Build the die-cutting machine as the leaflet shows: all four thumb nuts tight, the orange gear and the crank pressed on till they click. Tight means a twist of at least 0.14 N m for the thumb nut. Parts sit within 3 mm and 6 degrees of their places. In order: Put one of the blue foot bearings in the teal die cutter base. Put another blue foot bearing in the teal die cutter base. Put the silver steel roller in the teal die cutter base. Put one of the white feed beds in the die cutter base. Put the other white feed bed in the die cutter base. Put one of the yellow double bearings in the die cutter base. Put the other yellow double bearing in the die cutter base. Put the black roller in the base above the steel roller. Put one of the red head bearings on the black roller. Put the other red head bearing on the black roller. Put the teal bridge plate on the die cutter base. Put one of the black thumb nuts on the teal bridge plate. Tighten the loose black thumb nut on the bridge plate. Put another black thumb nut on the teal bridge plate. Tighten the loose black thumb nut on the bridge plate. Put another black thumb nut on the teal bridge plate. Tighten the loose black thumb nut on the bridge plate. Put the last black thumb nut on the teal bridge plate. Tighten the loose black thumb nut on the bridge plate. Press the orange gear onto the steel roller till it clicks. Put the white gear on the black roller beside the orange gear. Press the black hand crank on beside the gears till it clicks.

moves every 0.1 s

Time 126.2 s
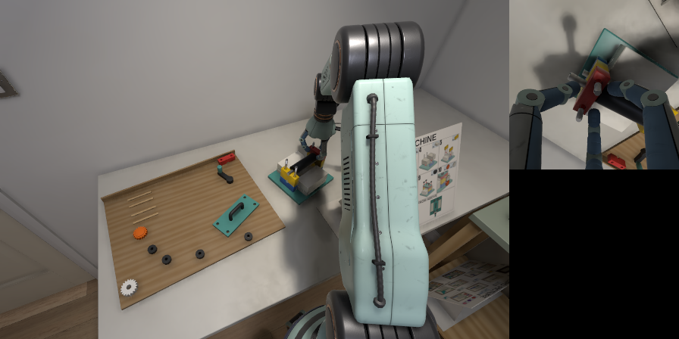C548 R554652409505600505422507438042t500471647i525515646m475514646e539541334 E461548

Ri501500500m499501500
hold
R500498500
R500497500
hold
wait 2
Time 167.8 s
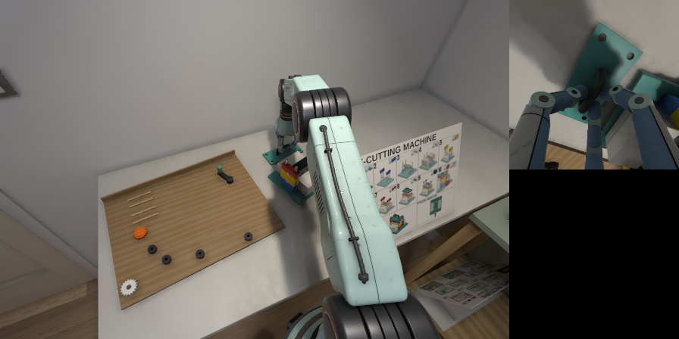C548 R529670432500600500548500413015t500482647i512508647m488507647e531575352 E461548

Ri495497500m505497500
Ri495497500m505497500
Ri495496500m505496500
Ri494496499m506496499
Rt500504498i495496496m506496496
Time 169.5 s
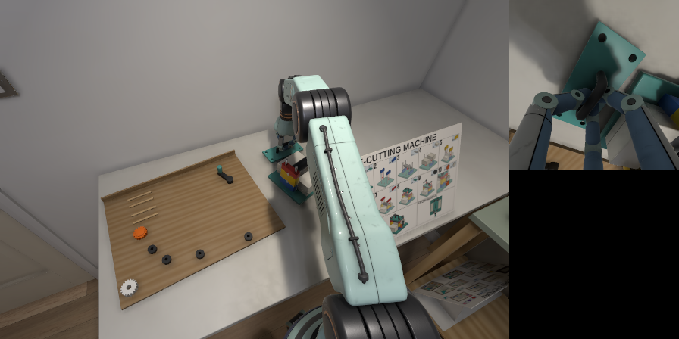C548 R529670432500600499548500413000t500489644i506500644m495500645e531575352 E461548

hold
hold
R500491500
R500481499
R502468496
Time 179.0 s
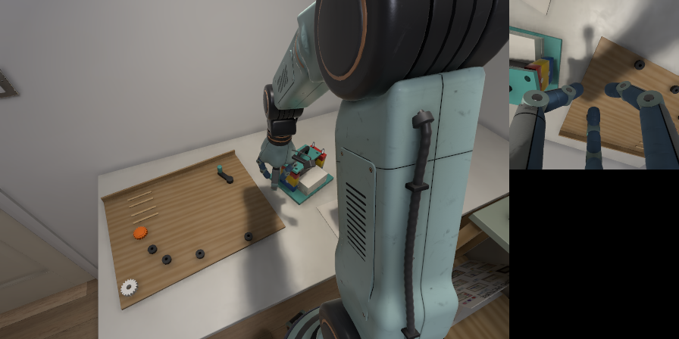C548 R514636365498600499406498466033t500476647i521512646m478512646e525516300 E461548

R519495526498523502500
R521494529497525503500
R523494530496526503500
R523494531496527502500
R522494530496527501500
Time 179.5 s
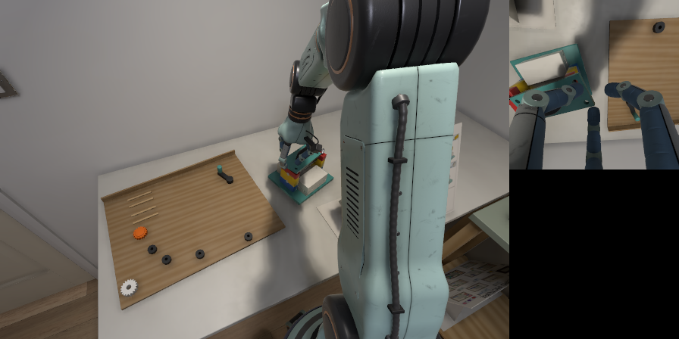C548 R526632380492600494401493514033t500476647i521512646m478512646e530521310 E461548

R522494529495526501500
R523494530495526502500
R523494530495526501500
R520494527495523501500
R517495523496520501500
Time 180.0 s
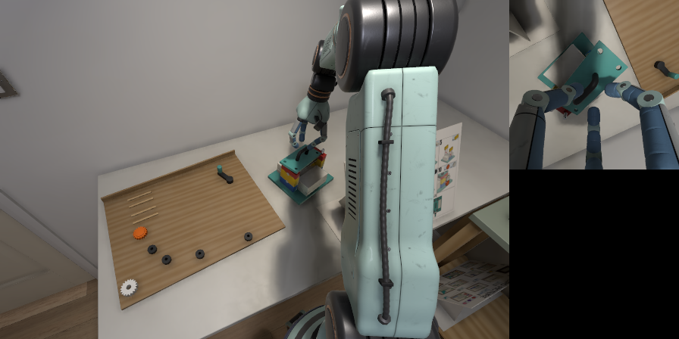C548 R537629395485598489418494558033t500476647i521512646m478512646e536529323 E461548

R512497517497515500500
R508498511498509500500
R504499505499505500500
hold
R500500500
hold
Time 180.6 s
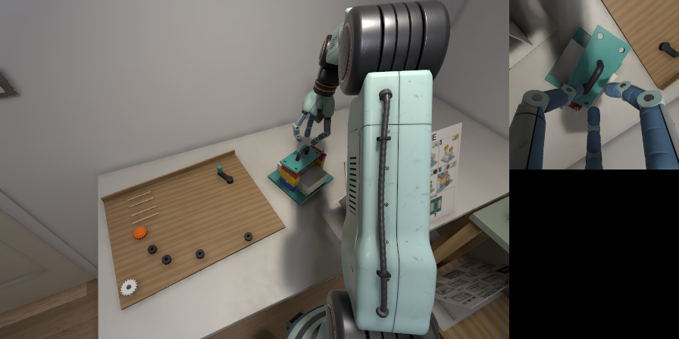C548 R541628399484598489427496568033t500476647i521512646m478512646e539533327 E461548

R499501500
R498506499
R496512499501500499500
R496518498
R496521497
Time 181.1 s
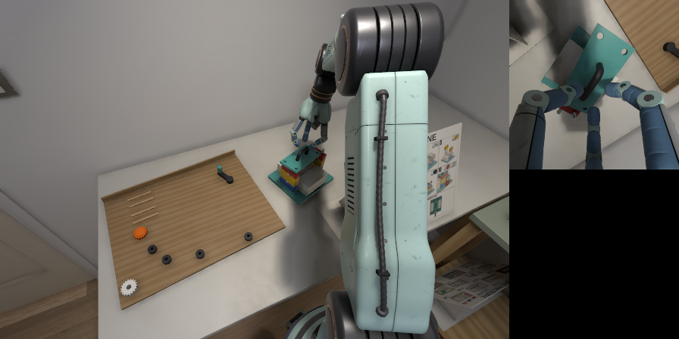C548 R539634399485598489426496568033t500476647i521512646m478512646e538534328 E461548

R497518498
R498513498
R499507499
hold
hold
R500500500t500506500i496498500m504498500
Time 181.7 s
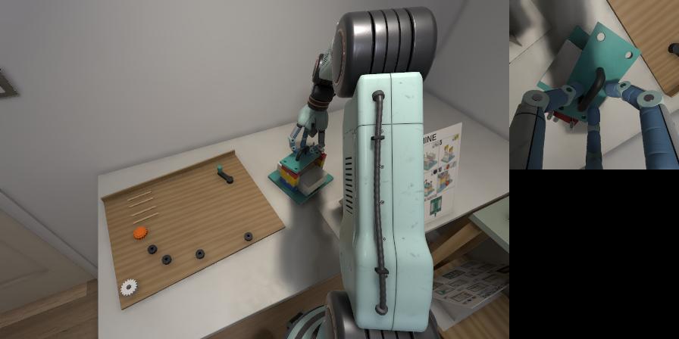C548 R538639398485598489426496568033t500476647i521512646m479512646e538535329 E461548

hold
Rt500506500i496498500m504498500
Rt500506500i496497500m504498500
Rt500501499i496497500m504498500
Ri496497500m504498500
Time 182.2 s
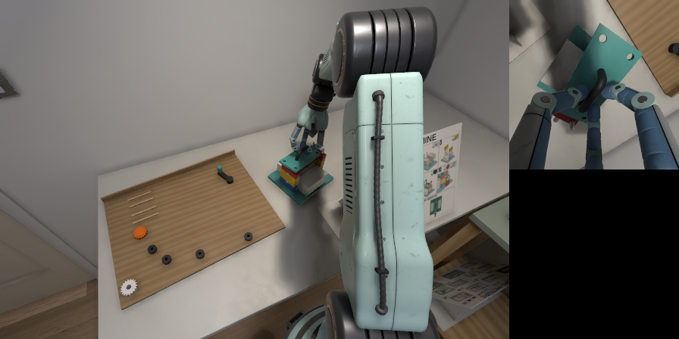C548 R538639398485598489426496568020t500482647i515509647m484509647e538535330 E461548

Ri495497500m504498500
Ri495497500m504498500
Ri495497499m504498500
Ri494496499m505497500
Rm505497500
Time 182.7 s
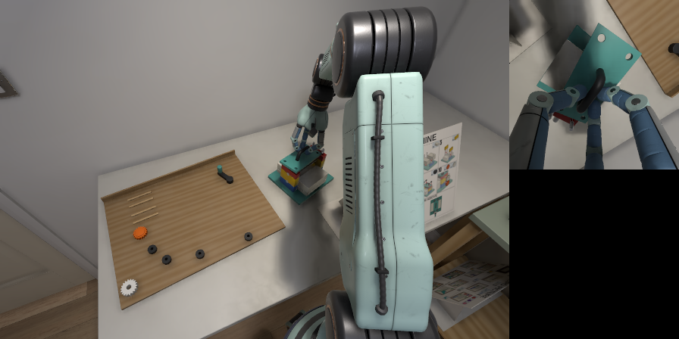C548 R538639398485598489426496568013t500481646i509506647m490506647e538535329 E461548

Rt500500501i495496499m505497499
Ri495496499m500500499
Rt500506498i493495496m507495496
Rt500513494i486491490m514491491
Rt500517491i481488485m520488486
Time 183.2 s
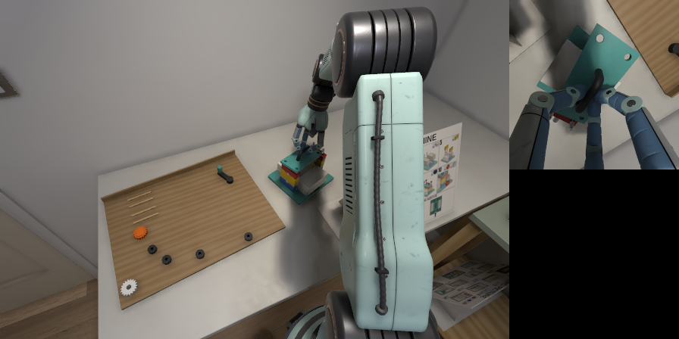C548 R538639398485598489426496568006t500481647i505504646m494504646e538535329 E461548

Ri482489486
Rt500517492i481489486m519489487
hold
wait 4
R500498500
hold
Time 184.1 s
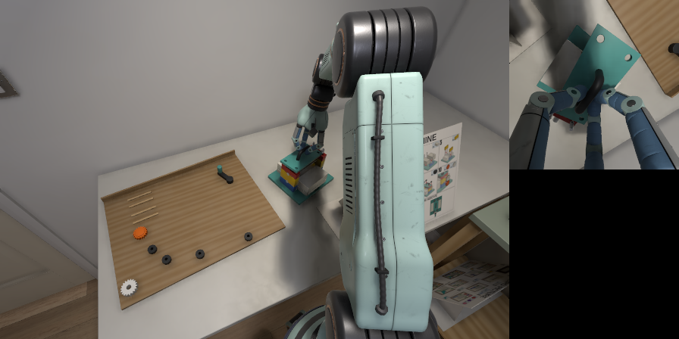C548 R538639398485598489426496568005t500482647i505503646m494503646e538535329 E461548

hold
hold
R498495498501500499500
R497491497502500498500
R496490497504501495500
R496491498506501492500
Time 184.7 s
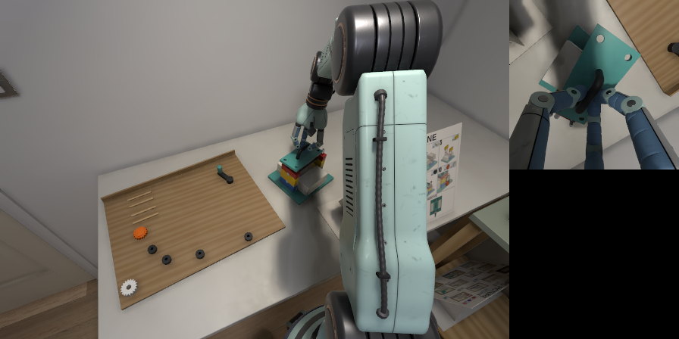C548 R537636397488599493427496568005t500482646i505503646m494503646e536532326 E461548

R497492498507501491500
R499494500506502492500
R504497504503505496500
R508501507501508499500
R509503508500508500500
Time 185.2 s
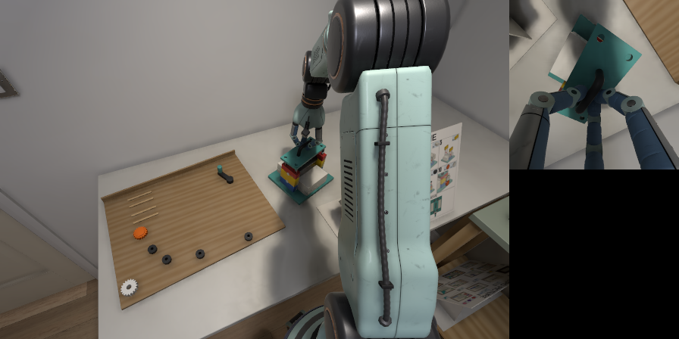C548 R539634399499600501432498573005t500482646i505503646m494503646e534529323 E461548

R506504506500505500500
R503502503500503499500
hold
R500499499500500500500
hold
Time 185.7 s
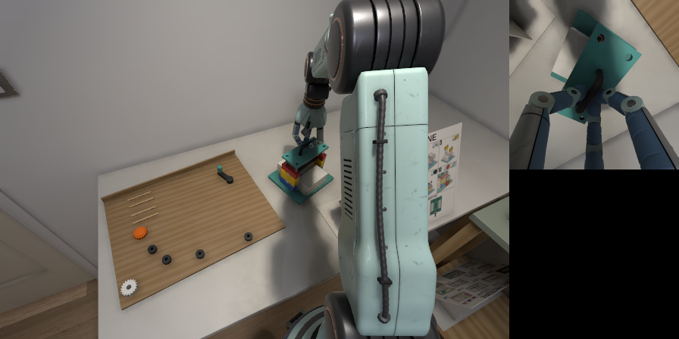C548 R540635400499600501436499577005t500482646i505503646m494503646e535531324 E461548

hold
hold
R500502501500500499500
R501504501499500498500
R501505501
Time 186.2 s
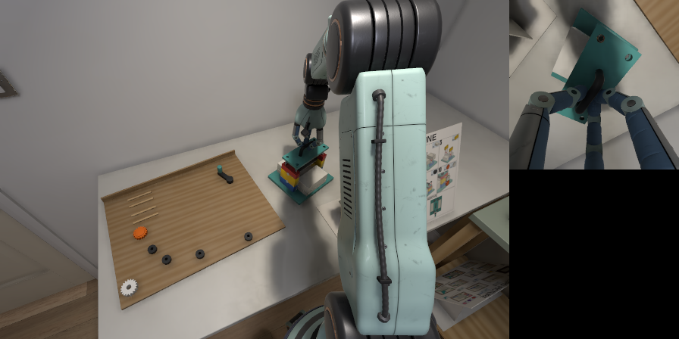C548 R541637401501600500436500577005t500482646i505503646m494503646e534531325 E461548

R500505500
R499505500
R500505499
R500505500
R500504500
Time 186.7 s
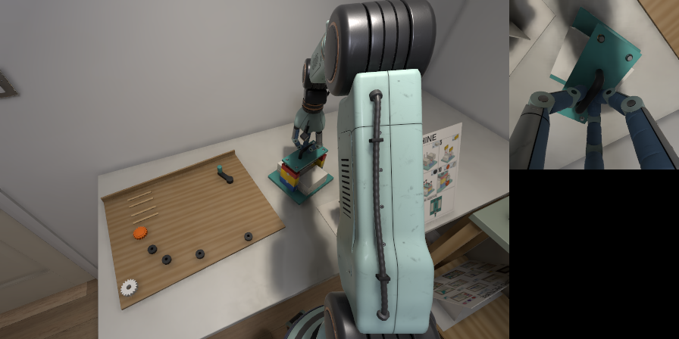C548 R541640401501600500436500577005t500482646i505503646m494503646e534533326 E461548

R500503500
hold
R500500500
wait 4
R500500500
hold
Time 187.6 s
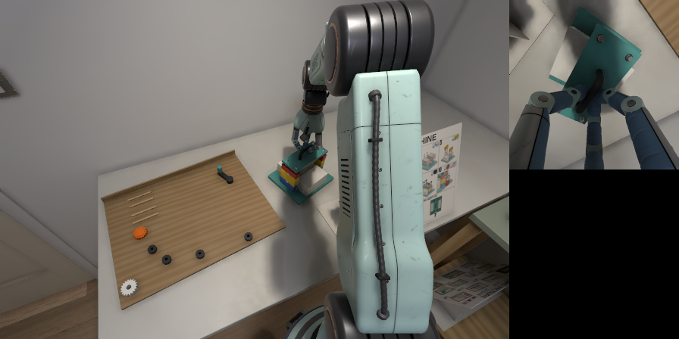C548 R541641401501600500436500577005t500482646i505503646m494503646e534533327 E461548

hold
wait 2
R499500499499500499500
hold
R500501500
R500503500
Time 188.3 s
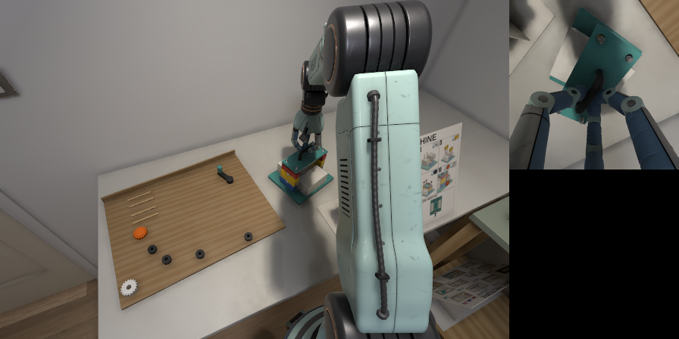C548 R540641401502600499436502577005t500482646i505503646m494503646e534533327 E461548

R500504500
R500503500
hold
hold
hold
Rt500509496i489493493m511494493
